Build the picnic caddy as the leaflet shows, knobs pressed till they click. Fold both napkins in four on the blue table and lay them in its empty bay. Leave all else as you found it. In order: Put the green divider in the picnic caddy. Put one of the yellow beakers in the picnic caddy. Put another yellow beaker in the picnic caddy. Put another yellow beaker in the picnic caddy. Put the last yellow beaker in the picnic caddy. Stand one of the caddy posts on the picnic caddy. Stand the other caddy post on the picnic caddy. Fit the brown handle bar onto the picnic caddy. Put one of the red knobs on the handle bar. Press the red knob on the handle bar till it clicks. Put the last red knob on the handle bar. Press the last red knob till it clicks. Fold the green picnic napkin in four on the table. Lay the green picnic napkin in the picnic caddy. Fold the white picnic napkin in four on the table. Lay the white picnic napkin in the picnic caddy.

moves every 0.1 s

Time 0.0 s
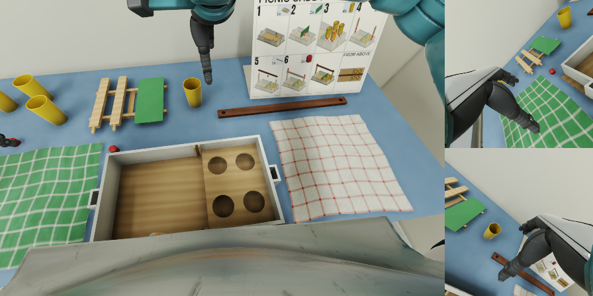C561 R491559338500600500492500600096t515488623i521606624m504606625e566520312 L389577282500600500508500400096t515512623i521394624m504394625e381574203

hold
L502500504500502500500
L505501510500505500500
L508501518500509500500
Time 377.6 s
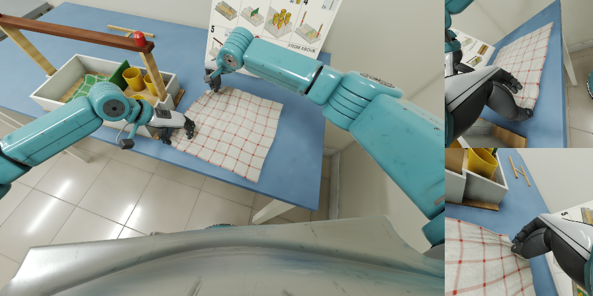C561 R493611373501600499452501588000t515542623i521554625m504553625e563561309 L464618325500600500407500462051t515487625i521421625m504421625e388571270

L501504500t501490499i500506500m500503500
L501504500t501484498i499510499m500505499
L501504500t501483498i499511499m500506499
L501504500t501487497i500511498m500506499
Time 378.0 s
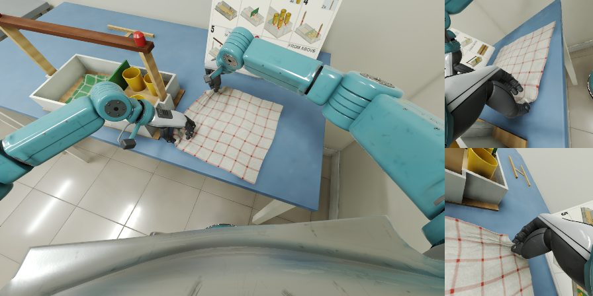C561 R493612373501600499452501588000t515542623i521554625m504553625e563561309 L465619325500600500407500462028t516471623i521430625m504427624e389572270

L501503500t500490498i500509499m500506500
L502503500t500493499i500508499m500506500
L502504501t500495499i500506499
L501504501t500495499i500506499m500505499
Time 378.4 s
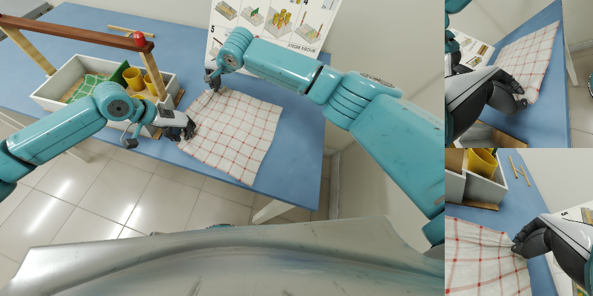C561 R493611373501600499452501588000t515542623i521554625m505553625e563561309 L466619326500600501407501462012t516463621i521439623m504434624e389572271

L500504500t500495499i500505499m500504500
L501504500
L501504500t500496499i500504499m500503500
L501504500t501495499i500504500m500503500
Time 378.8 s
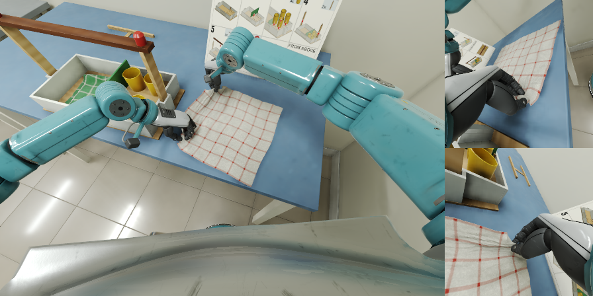C561 R493611373501600499452501588000t515542623i521554625m505553625e563561309 L467619326500600501407500462007t516462621i521442623m504438623e390572272

L501504500i500504500
L501504500t501494499
L502504500t501493498i500504499m500502500
L502504500i500504499m500502500
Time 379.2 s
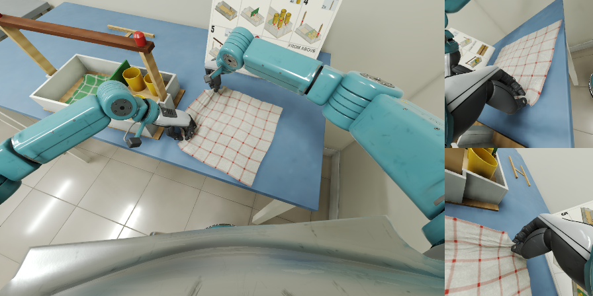C561 R493611373501600499452501588000t515542623i521554625m505553625e563561309 L468619326500600500407500462003t516461622i521445623m504441623e391573272

L502504501t501493498m500503500
L502504501i500503499
L502504500t501493498i499504499
L502504500t501492498m500501500
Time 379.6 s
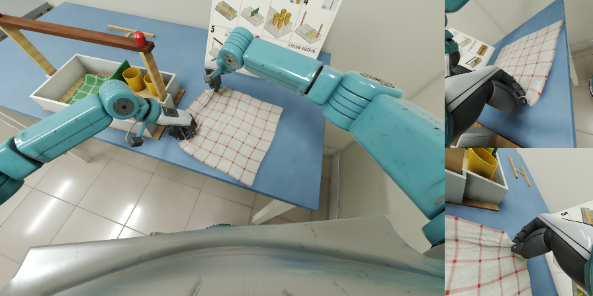C561 R493611373501600499452501588000t515542623i521554625m505553625e563561309 L469619327500600500407500462002t516460622i521445623m504443623e392573273

hold
Li500505499m500502500
hold
Lt501491497
Li500506498m500502499
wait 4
R501499500501499501500 L502500498499502500500
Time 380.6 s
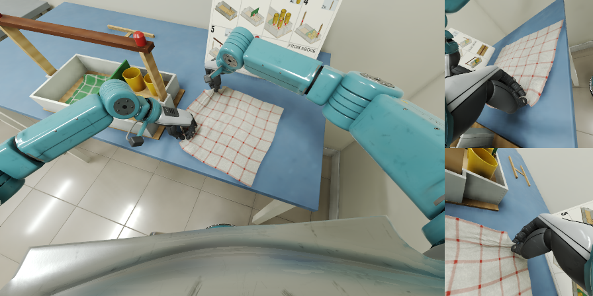C561 R493611373501600499452501588000t515542623i521554625m505553625e563561309 L469619327500600500407500462001t516460622i521445624m504443624e392573273

R503497499 L504495497499504500500
R504494498500498501500 L506491496500505500500m500502500
R505492498500497500500 L507487495500505500500t501491497
R507491497500496500500 L509484495500506500500
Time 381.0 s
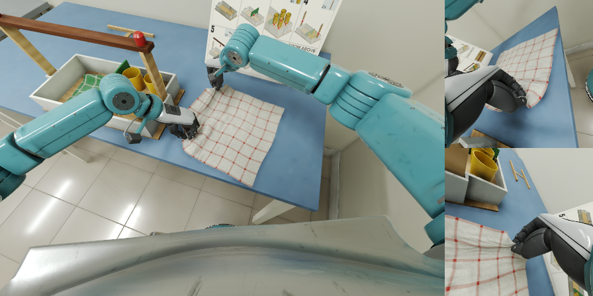C561 R495609372500600500449500586000t515542623i521554625m505553625e566561309 L472614325500600500405500469000t515459622i521445624m504444624e393572275

R508491496500496500500 L510483495500507500500i499507498m500502499
R510490496500495500500 L511483494500508500500t501491497
R510489495500495500500 L512482493500508500500
R512489494500494500500 L513483493500509500500t501490497m500502500
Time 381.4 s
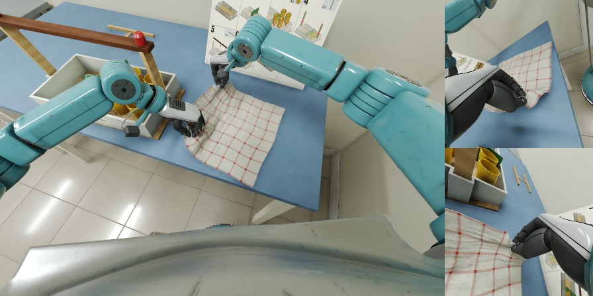C561 R499604370500600500443500582000t515542623i521554625m505553625e572559308 L477607322500600500402500481000t515459623i521445624m504445623e395569279

R513489494499493500500 L514483492499510500500i500508497
R514489494499493500500 L515484492499510500500
R514489493500492500500 L515486492500511500500t501489496m501503499
R515491493500491500500 L516488491500511500500i499509497
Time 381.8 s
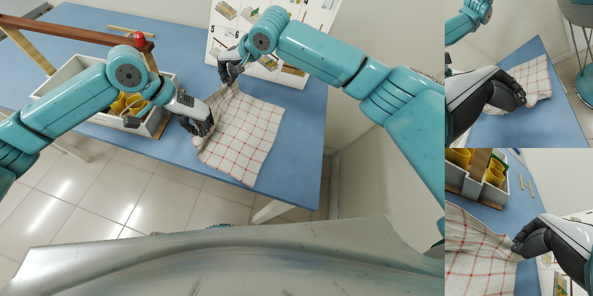C561 R505599367500600500434500575000t515542623i521554625m505553625e579557307 L483600319500600500400500497000t515458623i521445624m504446624e399567284

R516493493500491500500 L516490491500511500500
R517494492500491500500 L517492491500512500500
R518496491500491500500 L517494490500512500500
R518499491499491500500 L517498490500512500500
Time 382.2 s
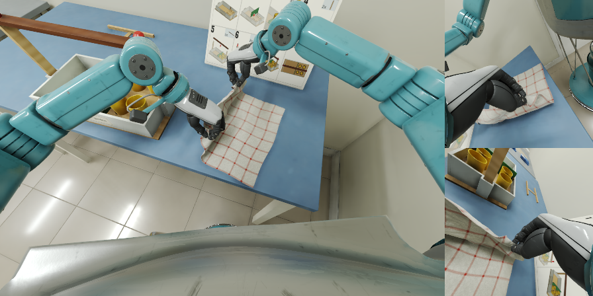C561 R513597363500600500424500565000t515542623i521554625m505553625e587556305 L490597314500600500401500514000t515459623i521445625m505446624e405566288

R518502492499491500500 L517501491500512500500
R517504492500490500500 L517503491500512500500
R518506492500490500500 L516505490500512500500
R518508491500491500500 L516508491500511500500
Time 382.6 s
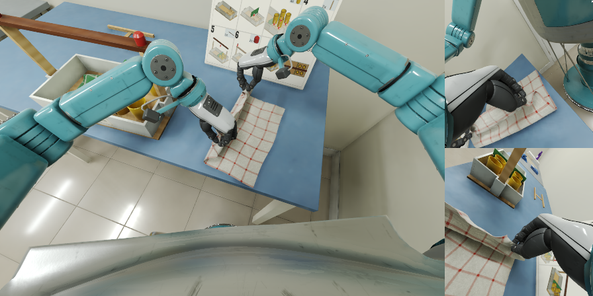C561 R521599360500600500415500553000t515542623i521554625m505553625e594557301 L497599310500600500405500532000t515459623i521445625m505446624e413567292

R517510491499491500500 L516511492500511500500t502489496
R516512492499491500500 L515513492500510500500
R516513493500492500500m500497498e511501492 L514513492500510500500
R515515493500492500500 L513514492500509500500
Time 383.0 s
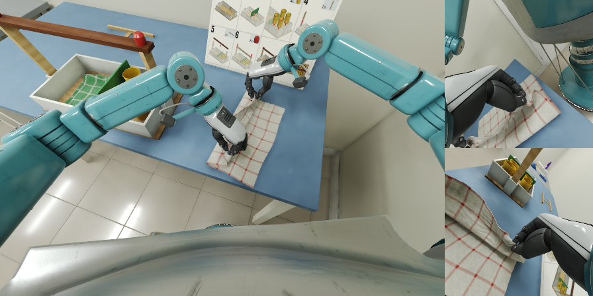C561 R528604356500600500409500542000t515542623i521554625m504553624e599558297 L504604307499600500411499546000t515458623i521445625m505446624e420569293

R514515493500493500500 L512515493500509500500
R513516494500493500500 L511515494500508500500
R512515495500494500500 L510514494500507500500
R510514496500495500500 L509514495500506500500
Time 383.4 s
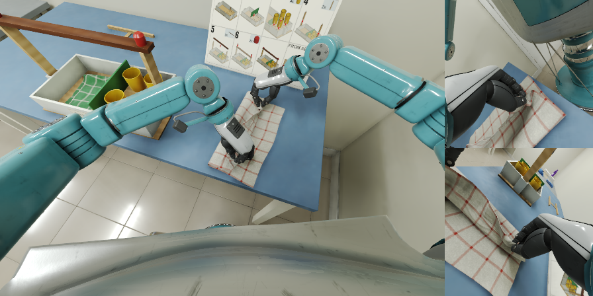C561 R533611354500600500406500533000t515542623i521554625m504553624e602560294 L509611304499600500417499556000t515458623i521445625m505446624e426572293

R509513496500495499500 L508513496500505500500
R508511496500496499500 L507511496500504499500
R506509497499497500500 L505509497500504499500
R503505498 L503505498
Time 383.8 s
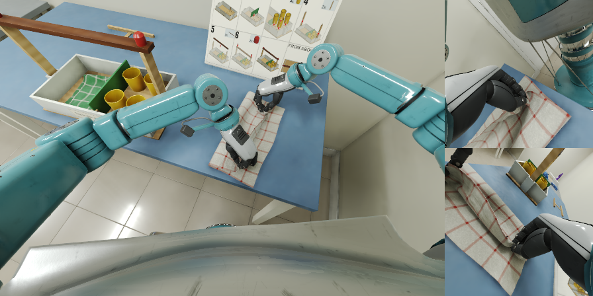C561 R536615352500600500404500528000t515542623i521554625m504553624e603562293 L511615303500600500421500561000t515458623i521445625m505446624e430574293

hold
R500500500
hold
hold
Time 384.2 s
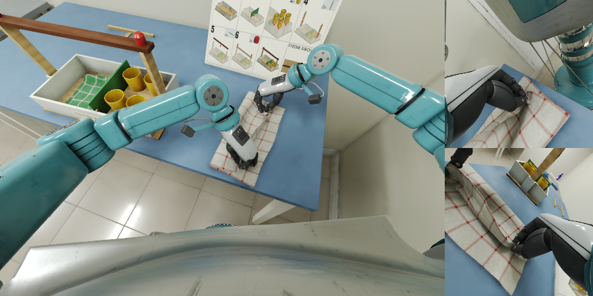C561 R536616352500600500404500528000t515542623i521554625m504553624e603562293 L511615303500600500421500561000t515458623i521445625m505446624e430574292

Re502504501 L497499501e497503503
L493499503e495503503
L492499504
L493497503
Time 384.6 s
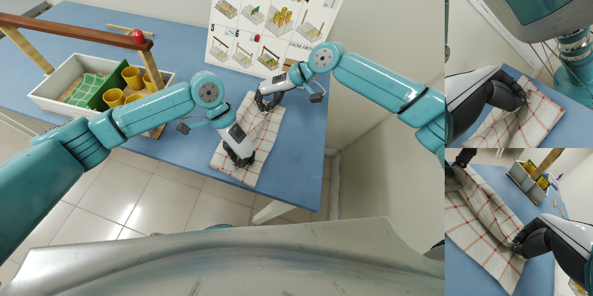C561 R536614352500600500404500528000t515542623i521554625m504553624e604562292 L509613303500600500421500561000t515458623i521445625m505446624e428573292

L493500501
L494504502
L494505502
L495505501500500501500
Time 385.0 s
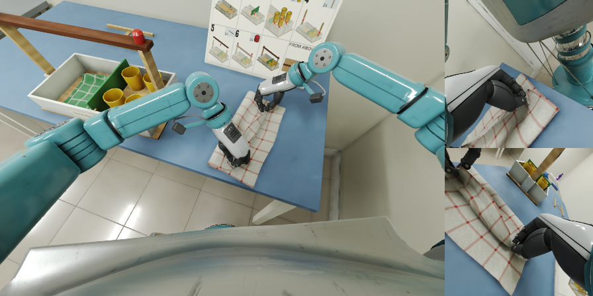C561 R536614352500600500404500528000t515542623i521554625m504553624e604562292 L506615304500600500421500561000t515458623i521445625m505446624e426573292

L497503500
hold
Lm500502499
hold
Rt502512495
Rt501503498i500498498m500504500 Lt501498499i500501499m499495501
Rt500486501i500513501m500517501 Lt500515502i500486501m499483502
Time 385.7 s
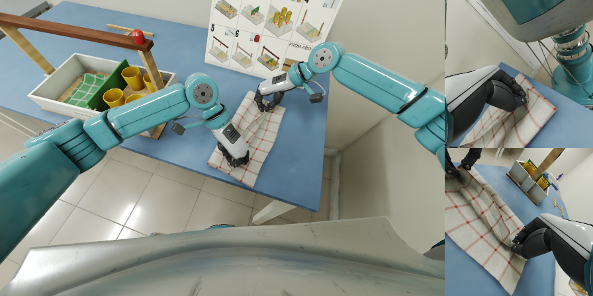C561 R536614352500600500404500528000t515542623i521554625m504553624e604562292 L506615304499600500421500561000t515458623i521445625m505446624e426573292

Rt500474501i500524500m500520501 Lt500526502i500477501m500476502
Rt500473502i500524501m500522501 Lt500527502i500477501m500479501
Ri500515500 Lt500517500m500487500
Lm500493499
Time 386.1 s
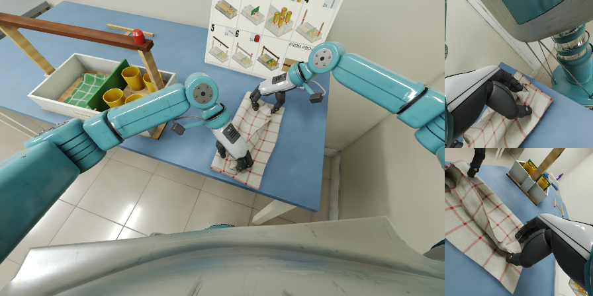C561 R536614352500600500404500528046t515517625i521578626m504577625e604562292 L506615304499600500421500561047t515483625i521422626m504422626e426573292

Ri500501500 Lm500495500
L500500500m500497500
hold
hold
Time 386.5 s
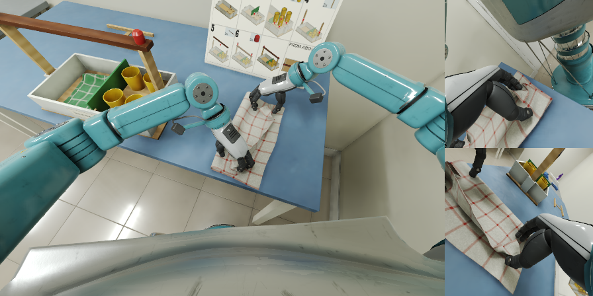C561 R536614352500600500404500528051t515514625i521579626m504579625e604562292 L506615304499600500421500561052t515486624i521421626m504418625e426573292

hold
Lm500501500
L501499500
R499500500 Lm500502500
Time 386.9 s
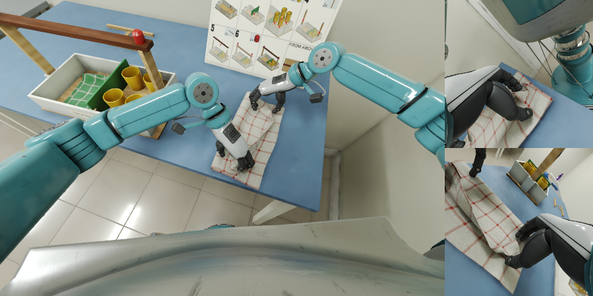C561 R536614352500600500404500528051t515514625i521579626m504579625e604562292 L506615304499600500421500561051t515486624i521421626m504419625e426573292

hold
Lm500502500
Lm500501500
L501499499
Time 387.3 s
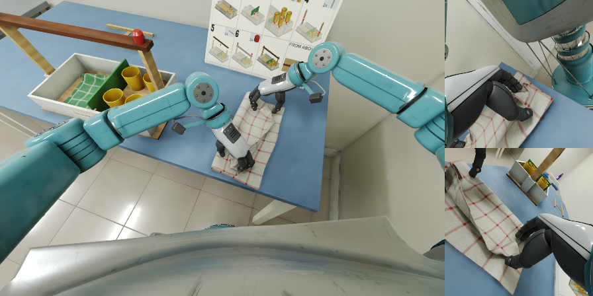C561 R536614352500600500404500528051t515514625i521579626m504579625e604562292 L506615304499600500421500561051t515486624i521421626m504420625e426573292

hold
hold
R500500501
hold
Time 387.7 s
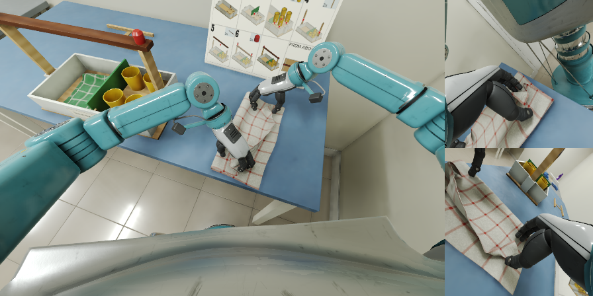C561 R536614352500600500404500528051t515514625i521579626m504579625e604562292 L506614304499600500421500561051t515486624i521421626m504420625e426573292

hold
L501499500
hold
hold
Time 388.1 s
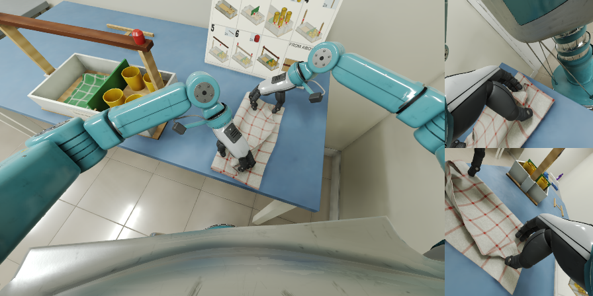C561 R536614352500600500404500528051t515514625i521579626m504579625e604562292 L506614304499600500421500561051t515486624i521421626m504420625e426573292

hold
hold
hold
hold
